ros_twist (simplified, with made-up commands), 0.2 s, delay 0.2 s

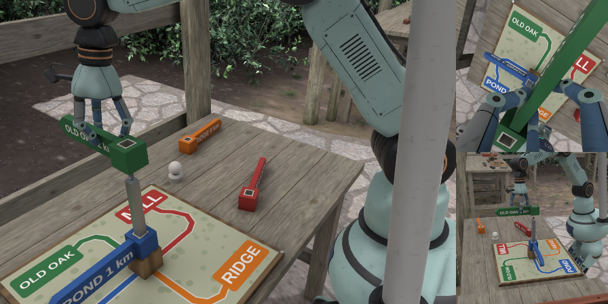R 482 308 1083, 1 15 -99, 1 -99 -15, 38, tips 0 -9 147, 30 20 147, -30 20 147. Base. Camera -99 651 1434, 51 -68 -52, -80 -60 1

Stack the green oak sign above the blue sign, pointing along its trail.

twist: {linear: {x: 0.004, y: 0.002, z: -0.057}, angular: {x: 0.00, y: 0.00, z: 0.00}}
gripper: {position: 0.023}
thumb: {thumb_x: 0.000, thumb_y: 0.000, thumb_z: 0.000}
index: {index_x: 0.000, index_y: 0.000, index_z: 0.000}
middle: {middle_x: 0.000, middle_y: 0.000, middle_z: 0.000}
cmd_vel: {linear: {x: 0.000, y: 0.000}, angular: {z: 0.00}}
